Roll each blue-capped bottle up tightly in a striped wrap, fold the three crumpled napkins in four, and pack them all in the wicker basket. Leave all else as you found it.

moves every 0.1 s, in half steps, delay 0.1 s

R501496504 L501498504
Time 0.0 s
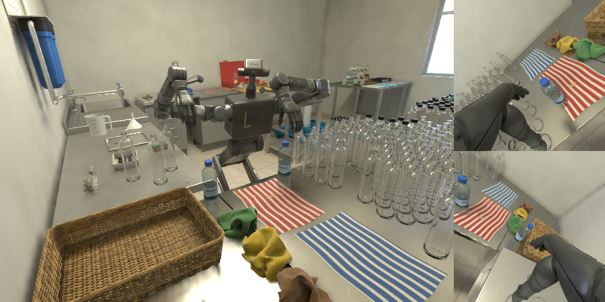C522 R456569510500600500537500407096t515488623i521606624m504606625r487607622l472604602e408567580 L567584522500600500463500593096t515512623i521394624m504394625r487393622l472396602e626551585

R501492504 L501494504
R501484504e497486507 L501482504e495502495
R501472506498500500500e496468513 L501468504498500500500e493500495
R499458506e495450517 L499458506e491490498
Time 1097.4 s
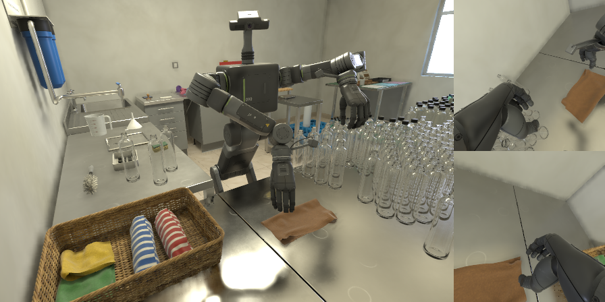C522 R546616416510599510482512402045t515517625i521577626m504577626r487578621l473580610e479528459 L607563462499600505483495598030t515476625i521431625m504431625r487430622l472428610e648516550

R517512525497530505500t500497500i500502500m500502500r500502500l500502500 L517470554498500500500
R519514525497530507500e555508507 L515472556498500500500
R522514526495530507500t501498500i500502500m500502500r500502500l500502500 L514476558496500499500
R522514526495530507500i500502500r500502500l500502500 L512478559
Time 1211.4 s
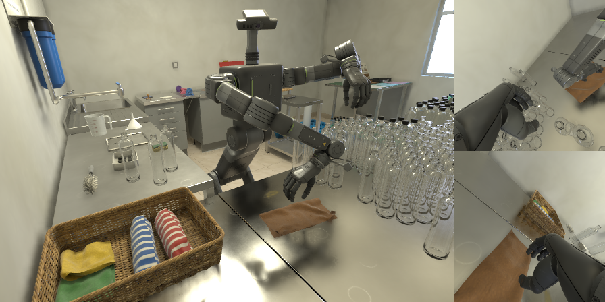C522 R562629443478598502411481458046t515517624i521577625m504578626r487578622l473580609e527549453 L622552490500600500483500599031t515476624i521430625m504430625r488430622l472428609e659524579

hold
hold
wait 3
R495498497 L494496499
L493496497
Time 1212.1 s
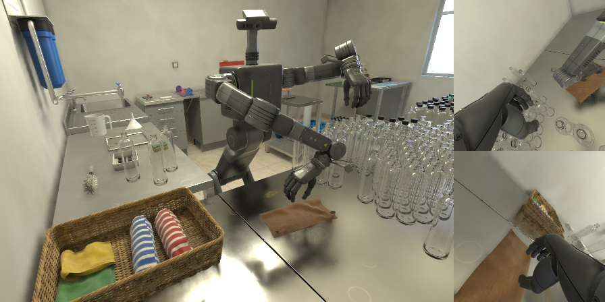C522 R562629443478598502411481458046t515516624i521577625m504578626r487578622l473580609e528550454 L622552491500600500483500599031t515476624i521430625m504430625r488430622l472428609e659524580

hold
hold
hold
R496506501500502498500
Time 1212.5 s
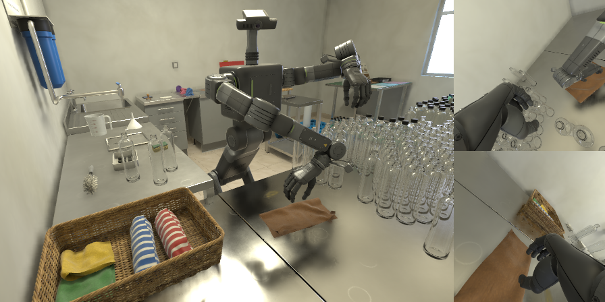C522 R562629443478598502411481458046t515516624i521577625m504578626r487578622l473580609e527550454 L622552490500600500483500599031t515476624i521430625m504430625r488430622l472428609e659524579

R496512499499502494500
R495522497498504490500
R497528495498504488500m500499500 L496498501
R497534495499504486500
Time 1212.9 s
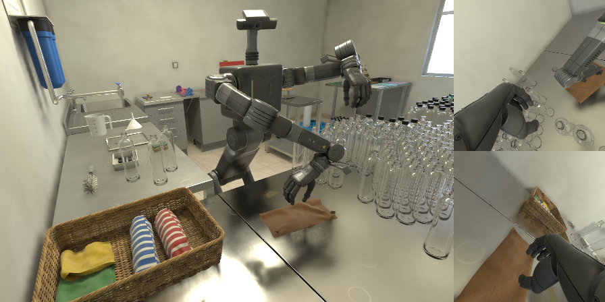C522 R562633442483598501410485460046t515516624i521577625m504578626r487578622l473580609e526551453 L622552490500600500483500599031t515476624i521430625m504430625r488430622l472428609e659524579

R497536495499504484500i500499500
R497536495499504484500
R495532497499504484500
R495524497498504488500
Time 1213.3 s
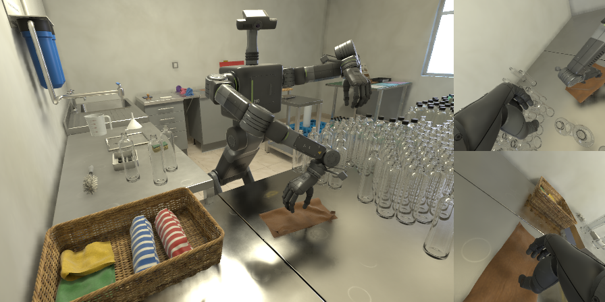C522 R562640441493600501407494463045t515516624i521577625m504577626r487578622l473580609e523555452 L622552490500600500483500599031t515476624i521430625m504430625r488430622l472428609e659524579

R497518496498504492500
R498512498499502496500
R498508500
R498506500
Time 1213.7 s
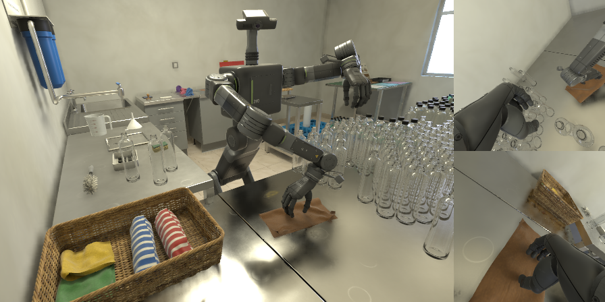C522 R562644440498600500406498465045t515516624i521576625m504577626r487578622l473580609e521557452 L622552490500600500483500599031t515476624i521430625m504430625r488430622l472428609e659524579

R498506500
R498508500500500498500
R498508500
R498506500e502498502
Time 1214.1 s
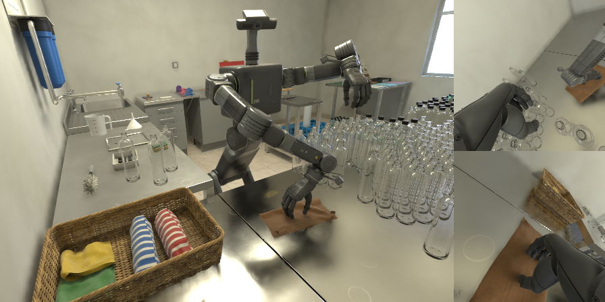C522 R562646441498600500406498465045t515516624i521576625m504577626r487578622l473580609e521558452 L622552490500600500483500599031t515476624i521430625m504430625r488430622l472428609e659524579

R498504500
Rt501501500
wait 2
Rt501503500i500499500m500499500r500495500l500495500
Rt501511499i500494499m500496499r500493500l500493500
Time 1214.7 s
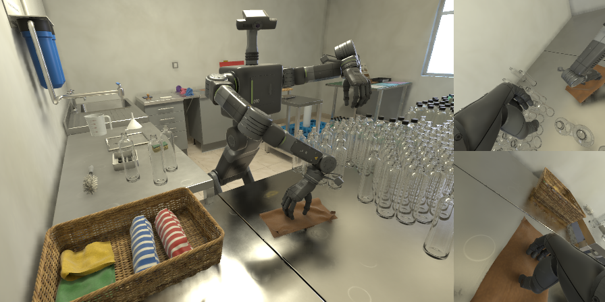C522 R562646440499600500406499465045t514517624i521576625m504577625r487578622l473580609e522558452 L622552490500600500483500599031t515476624i521430625m504430625r488430622l472428609e659524579

Rt502522496i500489498m500493498
Rt503530492i500484497m500491498r500496500l500496500
Rt502524492i500486497m500491498r500496500l500496500
Rt501513495i499490498m500492499r500494500l500494500
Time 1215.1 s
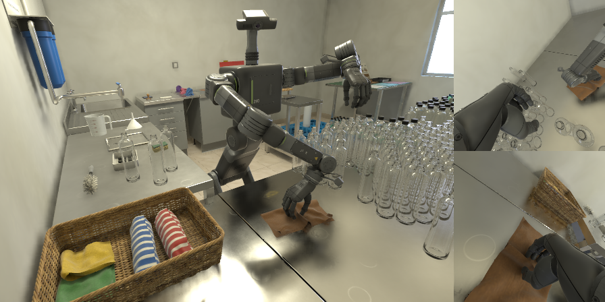C522 R562647440499600500406499465015t516538620i521565623m504570624r487571622l473573609e522558453 L622552490500600500483500599031t515476624i521430625m504430625r488430622l472428609e659524579

Rt500501501i500496500r500493500l500493500
Rt500497503i500497500m500498501r500494500l500494500
Rt499495503i500498500m500499501r500495500l500495500
Rt499495502i500499500m500499501r500496500l500496500
